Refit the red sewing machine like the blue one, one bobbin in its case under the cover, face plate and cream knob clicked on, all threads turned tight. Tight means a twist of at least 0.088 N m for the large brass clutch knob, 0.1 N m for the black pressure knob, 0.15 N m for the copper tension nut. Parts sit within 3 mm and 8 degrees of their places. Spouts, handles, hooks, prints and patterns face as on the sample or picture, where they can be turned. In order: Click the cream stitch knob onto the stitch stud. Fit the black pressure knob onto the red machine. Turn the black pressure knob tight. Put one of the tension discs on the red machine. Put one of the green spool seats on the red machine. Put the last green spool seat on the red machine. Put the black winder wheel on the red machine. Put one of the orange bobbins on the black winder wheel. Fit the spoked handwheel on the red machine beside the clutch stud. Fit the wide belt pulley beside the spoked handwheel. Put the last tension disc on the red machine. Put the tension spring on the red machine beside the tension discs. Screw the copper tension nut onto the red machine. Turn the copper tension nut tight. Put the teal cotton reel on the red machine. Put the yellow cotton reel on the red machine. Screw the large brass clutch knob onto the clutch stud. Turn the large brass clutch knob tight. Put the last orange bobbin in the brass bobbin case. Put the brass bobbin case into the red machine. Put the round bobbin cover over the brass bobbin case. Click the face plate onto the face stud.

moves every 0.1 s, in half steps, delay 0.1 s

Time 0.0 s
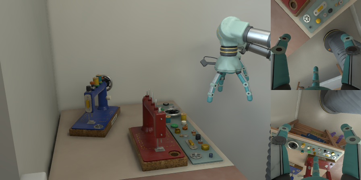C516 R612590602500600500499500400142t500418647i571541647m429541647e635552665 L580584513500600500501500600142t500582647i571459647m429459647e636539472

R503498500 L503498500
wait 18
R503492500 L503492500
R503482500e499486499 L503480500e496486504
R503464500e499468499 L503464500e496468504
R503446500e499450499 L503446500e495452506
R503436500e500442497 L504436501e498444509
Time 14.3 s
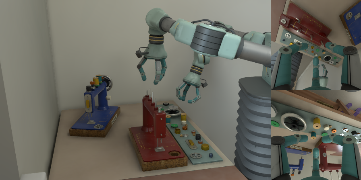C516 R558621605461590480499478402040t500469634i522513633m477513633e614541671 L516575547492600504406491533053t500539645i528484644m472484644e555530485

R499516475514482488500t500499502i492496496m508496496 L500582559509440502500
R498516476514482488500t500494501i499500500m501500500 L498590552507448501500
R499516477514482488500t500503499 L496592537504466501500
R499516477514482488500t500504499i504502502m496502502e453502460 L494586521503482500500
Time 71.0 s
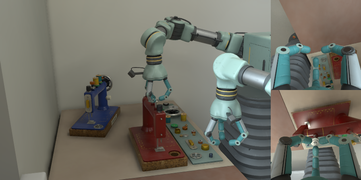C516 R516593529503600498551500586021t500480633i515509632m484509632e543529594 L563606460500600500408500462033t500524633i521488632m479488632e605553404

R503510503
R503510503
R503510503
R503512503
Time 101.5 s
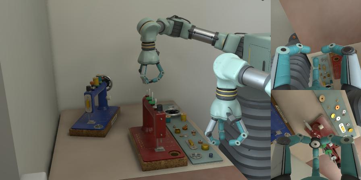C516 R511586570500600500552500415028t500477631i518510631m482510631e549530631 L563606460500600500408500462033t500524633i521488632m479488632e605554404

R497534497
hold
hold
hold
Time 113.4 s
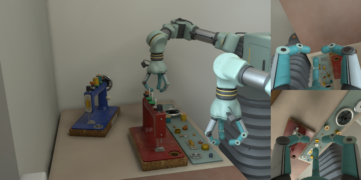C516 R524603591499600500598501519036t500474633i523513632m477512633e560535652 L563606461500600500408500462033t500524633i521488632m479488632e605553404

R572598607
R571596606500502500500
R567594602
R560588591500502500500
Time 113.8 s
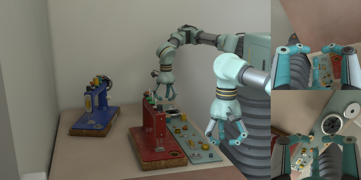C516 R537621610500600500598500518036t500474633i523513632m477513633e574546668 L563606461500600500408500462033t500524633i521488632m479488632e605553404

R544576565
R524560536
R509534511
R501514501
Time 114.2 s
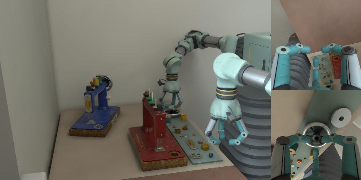C516 R545635623500600500599500517036t500474633i523513632m477513633e585553676 L563606461500600500408500462033t500524633i521488632m479488632e605553404

hold
hold
hold
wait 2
R501496499
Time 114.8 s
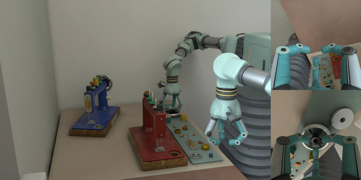C516 R545637623500600500599500517036t500474633i523513632m477513633e585554676 L563606461500600500408500462033t500524633i521488632m479488632e605553404

R501496496
hold
hold
hold
R503510500500502500500
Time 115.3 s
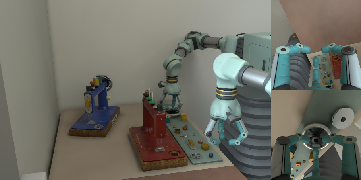C516 R545637623500600500599500517036t500474633i523513632m477513633e585554676 L563606461500600500408500462033t500524633i521488632m479488632e605553404

R504520501
R504524501500504500500
R503518500t500504500i497499501m504498500
R503510500t500505500i496498501m505498500
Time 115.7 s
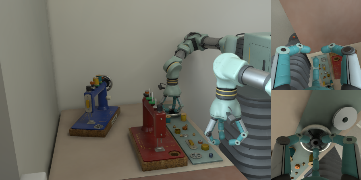C516 R545640623500600500599500516036t500474633i523513632m477513633e584555676 L563606461500600500408500462033t500524633i521488632m479488632e605553404

R503504500m505498500
Rt500503500i495497500m505498500
Rt500503500i495497500m505497500
Rt500498500i495497500m500500499
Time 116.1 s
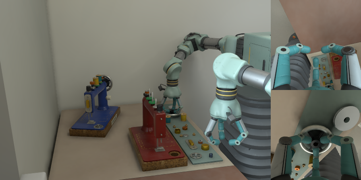C516 R545642623500600500599500515026t500479633i518510633m482510633e584556676 L563606461500600500408500462033t500524633i521488632m479488632e605553404

Rt500502498i494497496m506497496
Rt500510493i485492488m515491488
Rt500514491i482490485m520489485
R500488500t500513492m519491486
R500474500499500499500t500514493i481490486m519491487
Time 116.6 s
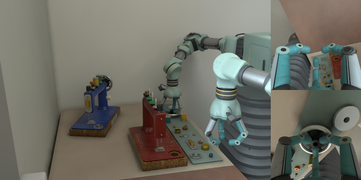C516 R546642623500600500599500515023t500479632i517509633m483508632e584556676 L563606461500600500408500462033t500524633i521488632m479488632e605553404

R491456495489500498500t500514492i480490485m520490486
R482442487477500495500t500516490i478488482m522488483
R462438476456500492500t500517488i476487479m524487480
R446440467439500490500t500518487i475487478m525486478
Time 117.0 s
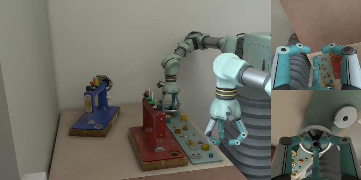C516 R544636622501600494599500515022t500480632i517509633m484509632e586555677 L563606461500600500408500462033t500524633i521488632m479488632e605553404

R433446460426500489500e497508500
R430448458420500489500e484514491
R429448456419500488500
R429448456419502488500
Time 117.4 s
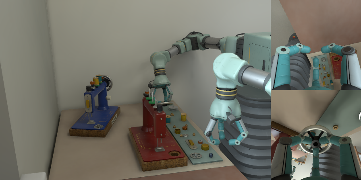C516 R534627614508589456599499515022t500480632i517509632m484509632e587555677 L563606461500600500408500462033t500524633i521488632m479488632e605553404

R430450455420502489500
R432452453420502489500
R433452452420500489500
R433452452420500489500
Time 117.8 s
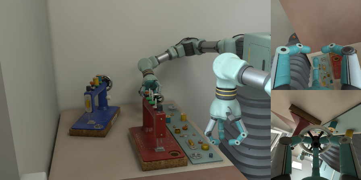C516 R519616605513552416599499515022t500480632i517509632m484509632e579562672 L563606461500600500408500462033t500524633i521488632m479488632e605553404

R436454452423500489500
R441460454432502489500
R461470454450502492500
R481480455472500496500
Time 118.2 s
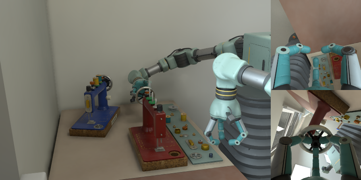C516 R508608596515509402599500515022t500480632i517509632m484509632e566575659 L562606461500600500408500462033t500524633i521488632m479488632e605553404

R499488466487500499500
hold
hold
R504494501
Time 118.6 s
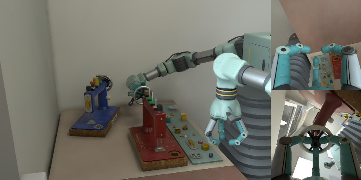C516 R506607591515500401599500515022t500480632i517509632m484509632e563580653 L563606461500600500408500462033t500524633i521488632m479488632e605553404

hold
R503494500
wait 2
R504496496
R505494491500500497500
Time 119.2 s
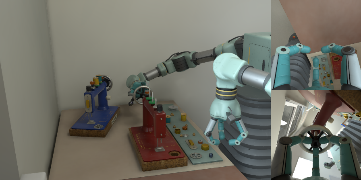C516 R506606591515500401599500515022t500480632i517509632m484509632e563580653 L563606461500600500408500462033t500524633i521488632m479488632e605553404

R507494490
R507494490
R505494491
R505494488
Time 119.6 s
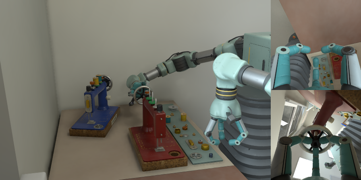C516 R506606590515500401599499515022t500480632i517509632m484509632e563580654 L563606461500600500408500462033t500524633i521488632m479488632e605553404

R505496488
R504496487
R505496486
R505496486
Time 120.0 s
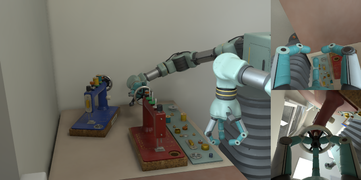C516 R507606588515500401599499515022t500480632i517509632m484509632e563580654 L563606461500600500408500462033t500524633i521488632m479488632e605553404

R505496486
R507496487
R505494486
R507496487
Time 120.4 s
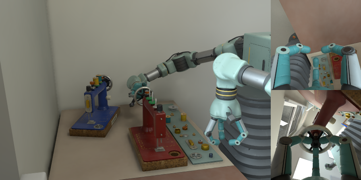C516 R507606586515500401599499515022t500480632i517509632m484509632e563580654 L563606461500600500408500462033t500524633i521488632m479488632e605553404

R505496486
R505496486
R505494486
R505494486e493496493
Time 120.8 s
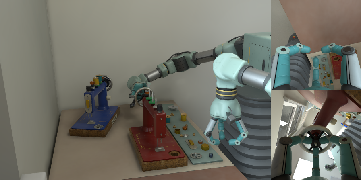C516 R507606583515500401599499515022t500480632i517509632m484509632e564580654 L563606461500600500408500462033t500524633i521488632m479488632e605553404

R505496486e491496492
R507496487
R507496487
R507494487
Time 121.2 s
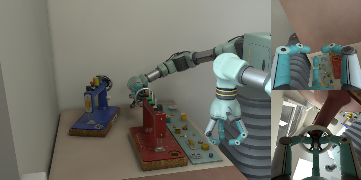C516 R508606581515500401599499515022t500480632i517509632m484509632e563580654 L563606461500600500408500462033t500524633i521488632m479488632e605553404

R505496486
R505496486
R505496488
R504494493
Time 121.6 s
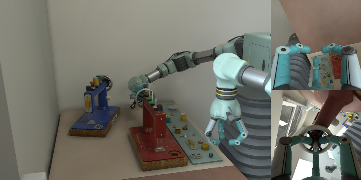C516 R508606578515500401599499515022t500480632i517509632m484509632e563580654 L563606461500600500408500462033t500524633i521488632m479488632e605553404

hold
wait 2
R503496497t500510495i485493491m514492491
Rt500501500i499500500m501500500
Rt500498500i501501500m499501500
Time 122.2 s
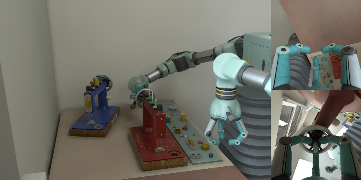C516 R508606578515500401599499515022t500480632i517509632m484509632e563580654 L563606461500600500408500462033t500524633i521488632m479488632e605553404

R503496500t500497500i502501500m498501500
R501496517t500496499i502501499m497501499
R503496541504500501500t500500499i499500500m499500500
R523496573519500503500t500493500i506505499m492504500
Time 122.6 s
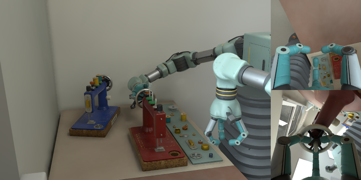C516 R508606579515500401599499515029t500477632i520510633m481511632e563580653 L563606461500600500408500461033t500524633i521488632m479488632e605553404

R551494596534500504500t500489505i514509507m486508508
R582490608553500508500t500485509i514508508m486508508
R606490609564500510500
R615492606574498511500t500495504
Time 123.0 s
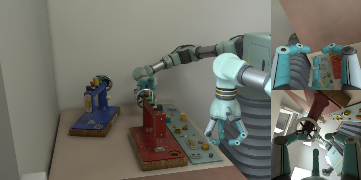C516 R515606593515517403599498515053t500467637i530517638m470517638e572572665 L562606461500600500408500462033t500524633i521488632m479488632e605553404

R615500603577498511500t500498502i501501501
R602512602578500512500t500499500
R591528600578500512500t500500499
R573546597580500511500t500500499
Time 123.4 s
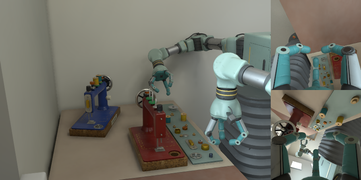C516 R535607612512559420599498514062t500461641i534519641m467519640e593558680 L563606461500600500408500461033t500524633i521488632m479488632e605553404

R559560595580500511500
R543576592580500511500
R532586589578500512500
R525590582576500512500
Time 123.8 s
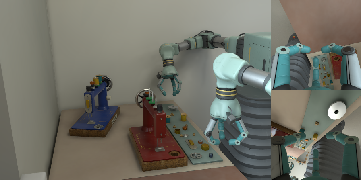C516 R547620632506592461599499512062t500461640i534519641m467519640e606555685 L563606461500600500408500462033t500524633i521488632m479488632e605553404

R522586574568500511500
R513574550549500509500
R508560527526500505500
R503536508
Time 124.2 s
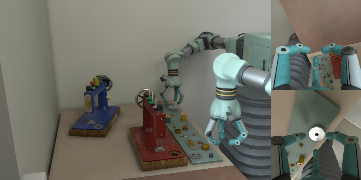C516 R550635645500600498599500512062t500461640i534519641m467519640e606557685 L563606461500600500408500462033t500524633i521488632m479488632e605553404

R503514503503500500500
hold
hold
hold
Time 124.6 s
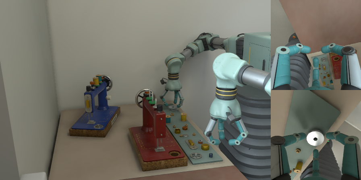C516 R550639645500600500599500512062t500461640i534519641m467519640e605558685 L563606461500600500408500462033t500524633i521488632m479488632e605553404

R501508499
R501518499
R501526499
R501524499t500502499i496498495m504498495e486500498
R501516499t500505494i496498494m504498494
